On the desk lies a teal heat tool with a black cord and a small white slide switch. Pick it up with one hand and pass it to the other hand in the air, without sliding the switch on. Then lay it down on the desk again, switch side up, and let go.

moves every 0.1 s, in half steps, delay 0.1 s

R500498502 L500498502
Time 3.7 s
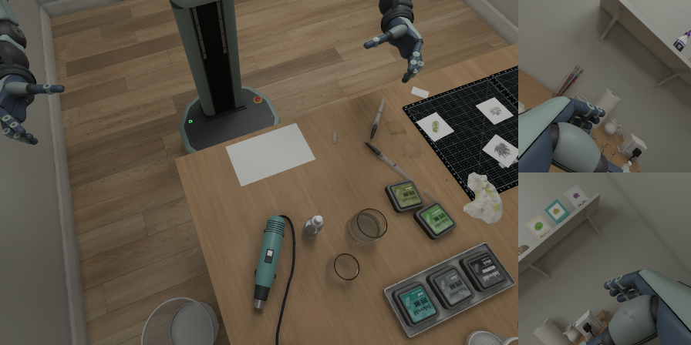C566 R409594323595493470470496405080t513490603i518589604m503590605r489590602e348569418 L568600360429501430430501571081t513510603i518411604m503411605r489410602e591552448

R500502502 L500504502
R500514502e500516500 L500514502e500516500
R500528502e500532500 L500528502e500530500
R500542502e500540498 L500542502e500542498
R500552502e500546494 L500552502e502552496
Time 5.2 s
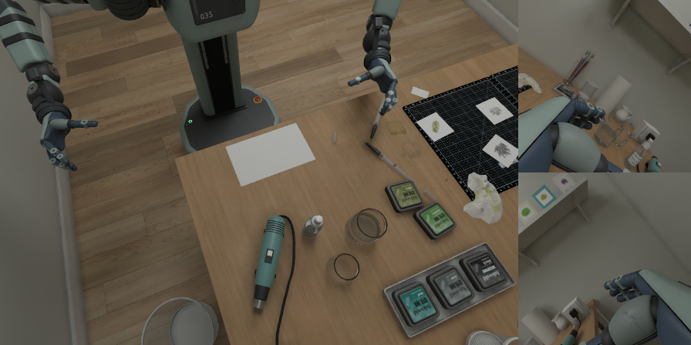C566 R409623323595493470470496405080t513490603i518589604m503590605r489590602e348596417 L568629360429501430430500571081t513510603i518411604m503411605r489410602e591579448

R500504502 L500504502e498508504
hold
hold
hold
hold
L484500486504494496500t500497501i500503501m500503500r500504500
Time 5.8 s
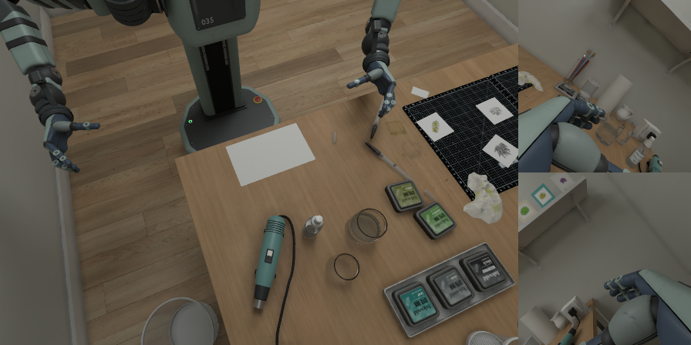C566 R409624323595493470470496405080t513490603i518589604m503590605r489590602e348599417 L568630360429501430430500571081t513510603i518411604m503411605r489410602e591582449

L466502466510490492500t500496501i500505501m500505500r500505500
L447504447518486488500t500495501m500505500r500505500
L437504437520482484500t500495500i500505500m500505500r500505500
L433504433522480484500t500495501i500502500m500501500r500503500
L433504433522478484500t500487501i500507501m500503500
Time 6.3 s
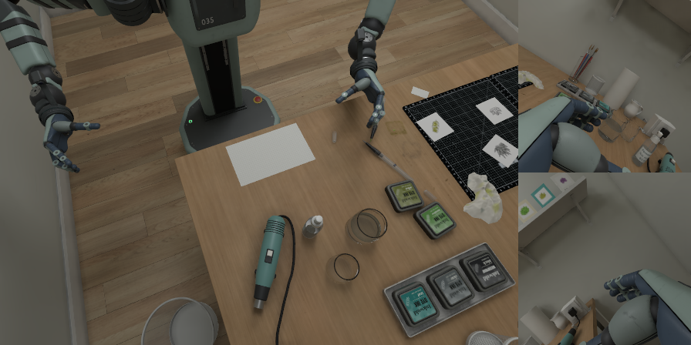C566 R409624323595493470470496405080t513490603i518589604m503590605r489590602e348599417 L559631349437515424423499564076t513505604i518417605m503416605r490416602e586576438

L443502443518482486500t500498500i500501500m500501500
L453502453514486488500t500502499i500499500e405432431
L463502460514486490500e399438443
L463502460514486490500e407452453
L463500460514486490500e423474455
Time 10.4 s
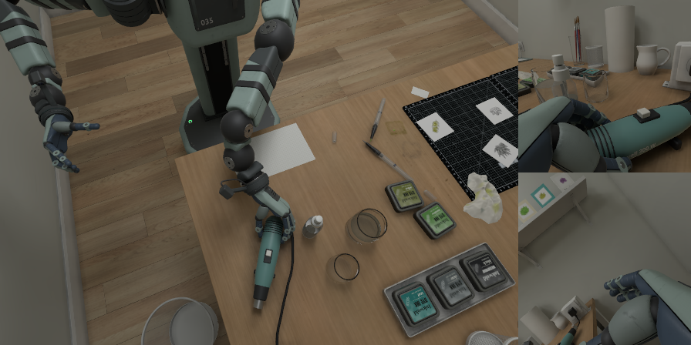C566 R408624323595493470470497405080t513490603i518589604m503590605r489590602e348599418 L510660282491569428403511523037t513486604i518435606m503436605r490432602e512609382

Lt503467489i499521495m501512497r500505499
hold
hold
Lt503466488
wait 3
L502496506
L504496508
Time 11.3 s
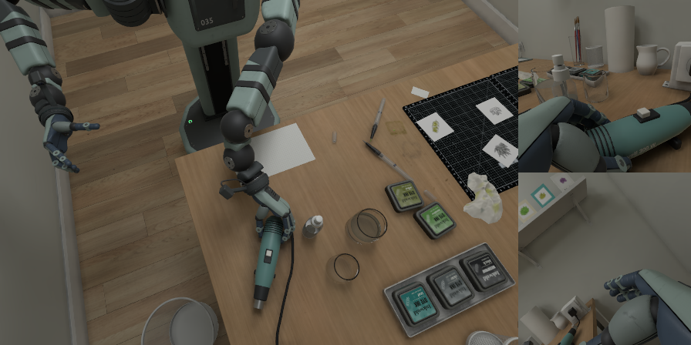C566 R408624323595493470470497405080t513490603i518589604m503590605r489590602e348599418 L510660282491569428403511523037t513485604i518435605m503437606r490434602e512609382

hold
hold
hold
R510498500500500504500t500502501i500498501m500498500r500498500 L498478502
R518496496502498508500t500505501i500495501m500495500r500495500 L494460500498502500500e506484498
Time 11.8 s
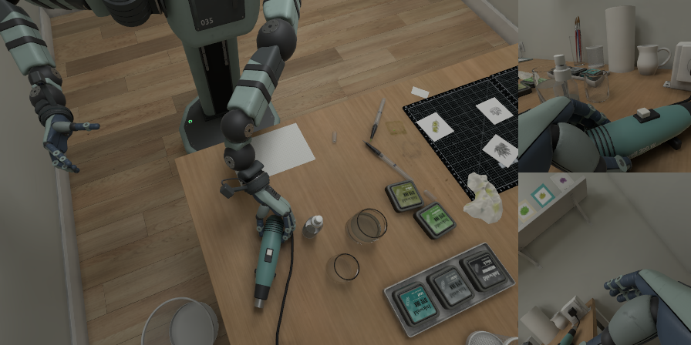C566 R409624323595493470470496405080t513490603i518589604m503590605r489590602e348599418 L511659283491569429403511523037t513485604i517435605m503437606r490434602e513609382

R526494494504498512500t500504501 L490444502498510500500e530468498
R530492492506498514500t500504500i500495500m500495500r500495500 L490436504498518502500e548454497
R536492492506498518500t500504501i500499500m500499500 L490446508498526502500e562454501
R540494489508498520500t500513502i500494501m500497500 L490468510498532502500e570462505
R544494487508498520500t500501500i500499500r500499500 L492486512500534500500e568474507
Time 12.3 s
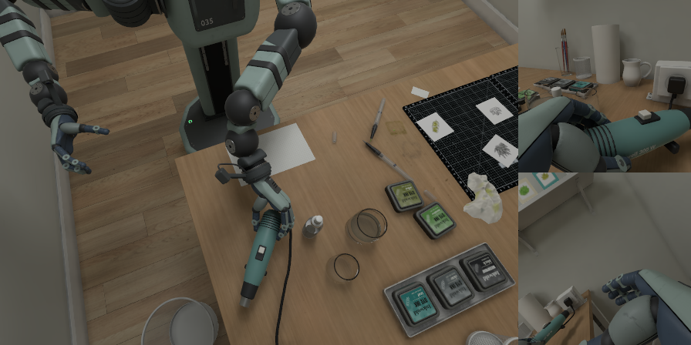C566 R416624321596507472472497404074t513496605i518583605m503584605r490583602e348597416 L507646283480569430408511537037t513485604i517435606m503437606r490434602e523599382

R544492485508496520500t500506500i500496500 L494490512498532502500e558472511
R546492487508496520500t500495499i500502500 L494494514498532502500
R546492487508498522500i500502500 L494492514498534502500
R546492487508498522500 L494492514498534502500
R546492487508496522500 L494492512498532502500
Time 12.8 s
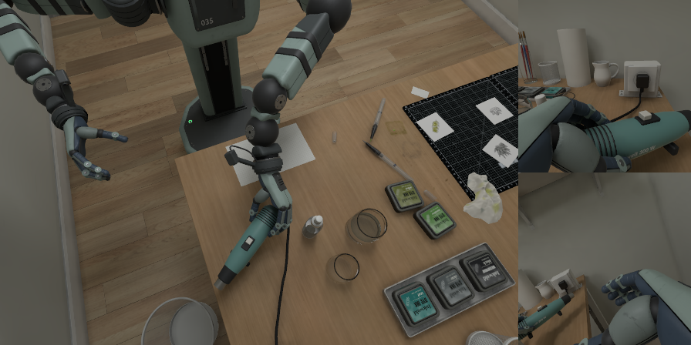C566 R428623316593527476475500403071t513498605i518582606m503582605r490583602e349597409 L505645286459568439423510563037t513485604i517435606m503437606r490434602e539592385

R546492487508496522500 L492492512498534500500
R544492485508498522500 L494492512498534502500
R544492485508498522500 L494490512498534502500
R546492487508498522500 L494492514498532502500
R546494487508498522500 L492490514498532502500
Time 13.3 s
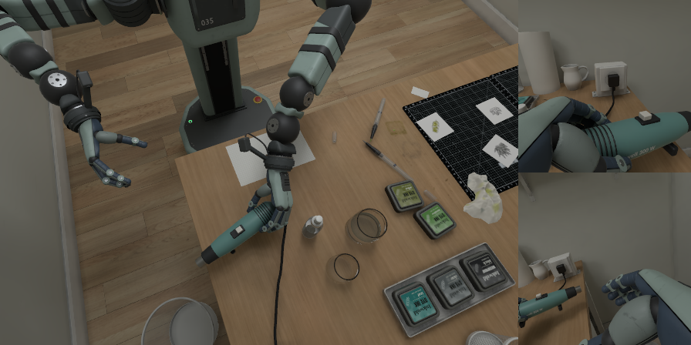C566 R440622311587546481478502403072t513497605i518582606m503582605r490583602e352600394 L502644289442567454446510584037t513485604i517435606m503437606r490434602e549590389

R546494487508496522500 L492490514498534502500
R546496487508496520500 L492490514498534502500
R546496487508498520500 L494492516498534502500
R544498489506498520500 L492492516498534502500
R544500489506498518500e557490435 L492492516500532502500e502510500
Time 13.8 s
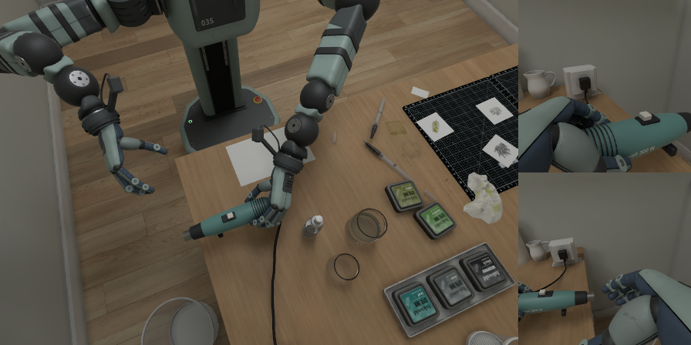C566 R452621307577562487480506402072t513497605i518582606m503582605r490583602e363605372 L499642293430566474474511596037t513485604i517436606m503437606r489434602e554590391

R542506491506498516500e553482449 L492492516500532502500e500520494
R538506493504498514500e545480461 L492492514498534502500
R532510494502500510500e538482469 L492492514498532502500
R530512496502500508500 L490492514498530502500
R526512498502500506500 L492492514498526502500
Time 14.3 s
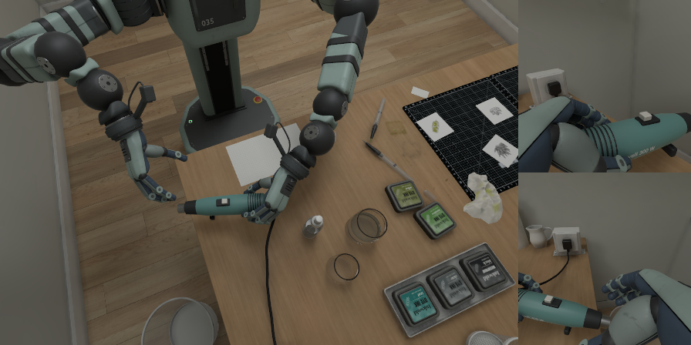C566 R462624304569572491480507402072t513497605i518582606m503582605r490583602e375601359 L496641297424565495504511599037t513486604i517436606m503437605r489434602e554594391

R522512498 L494494512500522502500
R518512500500500502500 L496494510500518502500
R514512502 L496494508500514502500
R512510502
R510508502
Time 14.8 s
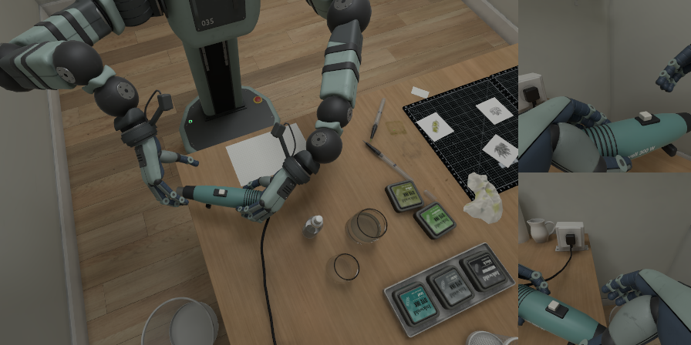C566 R467628303567574492480507402072t513497605i518582606m503582605r490583602e380601355 L495640299424564508520512597037t513486604i517436606m503437605r489434602e551597389

hold
hold
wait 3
R502496506
hold
hold
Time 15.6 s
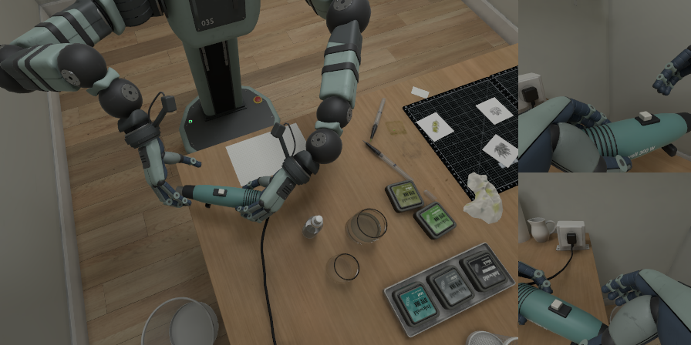C566 R468628303567574492480507402072t513497605i518582606m503582605r490583602e381601355 L495640299424564508520511597037t513486604i517436606m503437605r489434602e551597389

hold
R514520500498496492500t500502500i500498500m500497500r500497500
R528542496498494484500t500504500i500496500m500495500r500495500
R534550496498496484500m500495500r500495500
R536542496498498490500t500503500i500497500m500495500r500495500
R532532500498498494500t500503500i500497500m500495500r500495500 Lt501466488m500512496r500503501
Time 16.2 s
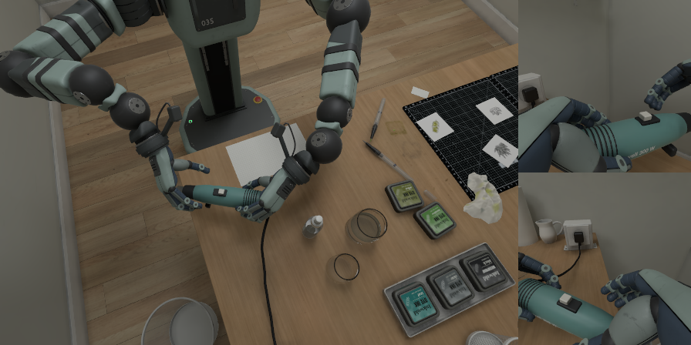C566 R473635302573568493484508402065t513500605i518578606m503578605r490578602e380606355 L495640299424564508520511597037t513486605i517436606m503437605r489434602e551597389

R526522502t500503500i500497500m500495500r500495500
R512510502t500503500i500497500m500495500r500495500
R504502502t500503500i500497500m500495500r500495500 Lr501505499
Rt500503500i500497500m500495500r500499500
Rt500503500i500497500m500495500r500501500
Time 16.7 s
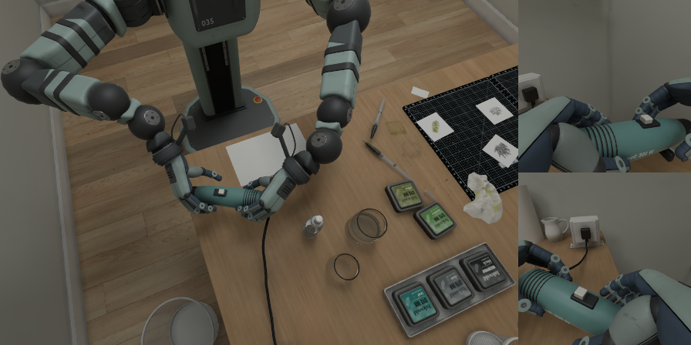C566 R478641302575566493485508401055t513504605i518574606m504571605r490572602e382609354 L495640299424564508520511597037t511486604i517436606m502437605r489434603e551597389

Rt500503500i500496500m500495500
Rt500503500m500501500
Rt500504500i500496500m500501500
Ri500496500
Rt500504500i500496500 Lt505465488i500519495m501511497r500504500
Rt500504500i500500499
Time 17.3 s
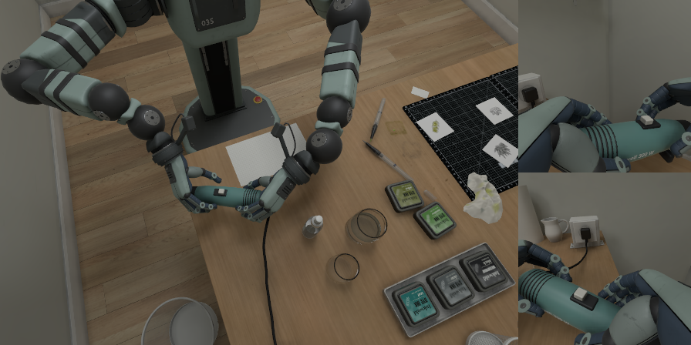C566 R478641302575566493485508401046t513510605i517568606m503569605r490573602e382609354 L495640299424564508520512597037t511486604i517436606m502437605r490434602e551597389

Rt500504500
Rt500504500i500501500
Rt500504500
Rt500504500
Rt500504500
Rt500504500
Rt500505499i500497500m500498500r500499500
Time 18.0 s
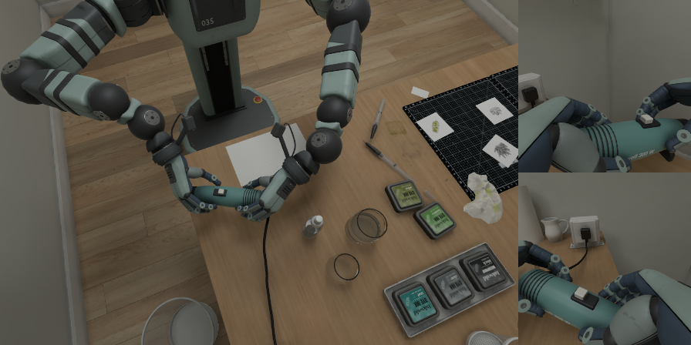C566 R478641302575566493485508401040t513517605i518569606m503569606r490573602e382609354 L495640299424564508520511597037t512486604i518436606m503437605r490434602e551597389

Rt501517496i500489499m500494499r500497500
Rt502529490i500482497m500490498r500496500
Rt503531488i500480496m500488497r500495500
Rt503532487i499479496m500487497r500495500
hold
Rr500495500
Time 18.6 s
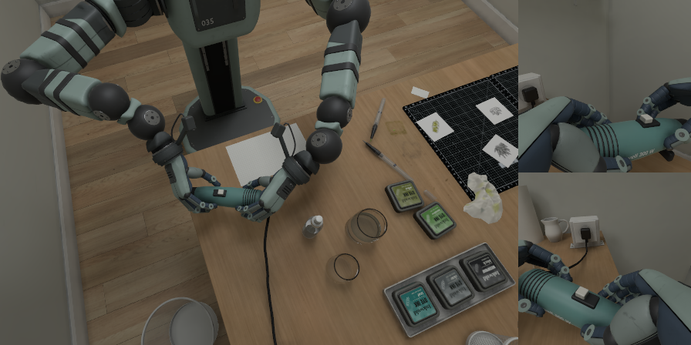C566 R478641302575566493485508401035t513520604i517567605m503568605r490570602e382609354 L495640299424564508520511597037t513486604i518436606m503438605r490434602e551597389

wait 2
L500498504498500498500t501481496i500510498m501505499r500502500
Lt499500500i500501500m500501500r500501500
L500496504498500498500t500501500i500499500m500499500r500499500
L502496504500500498500r500499500
L502496504500500496500t500499500i500499500m500499500r500498500
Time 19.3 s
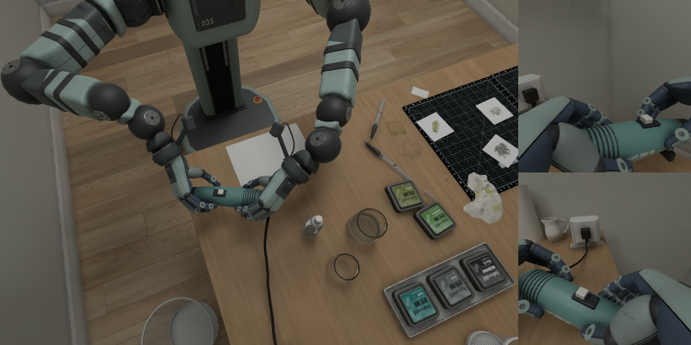C566 R478641302575566494485508401035t513520604i517567605m503568605r490570602e382609354 L495640299425566508521512597041t512489605i518435606m503436605r490434603e551597389

L504494504t501500500i500499500m500499500r500498500
L512486502t501504500i500495500m500495500r500495500
R502498502500502500500 L524476502t501507500i500493500m500491500r500492500
R506500500500506502500 L538464505t500509500i500490500m501488500r500490500
R508504500502512504500 L550454509t499509500i500490500m501489500r500489500
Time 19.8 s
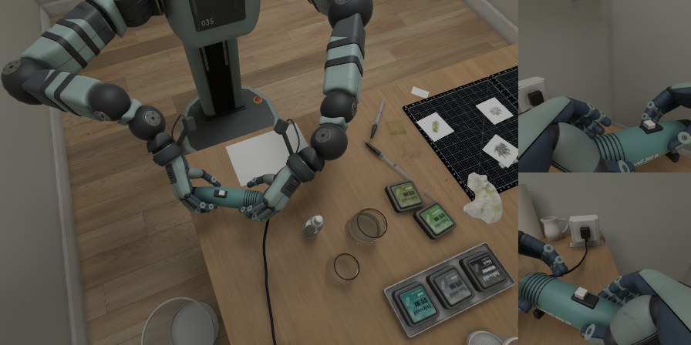C566 R478641302575566493484508402035t513520604i517567606m503568605r490570602e383610354 L498637299426567508521511597051t513493605i518429606m502429605r489427603e551595389

R512510498502520506500e540506479 L564446519t499509500i500489500m501489500r500489499
R516516496502524506500 L572444533500500502500t500509500i500492500m500490500r500491499
R518522496502526508500 L575448547t500510499i500490498m500490500r500493500
R516522496502524508500 L571456557500500502500m500493500r500495500
R514526498502520506500 L561464557500500504500r500496500
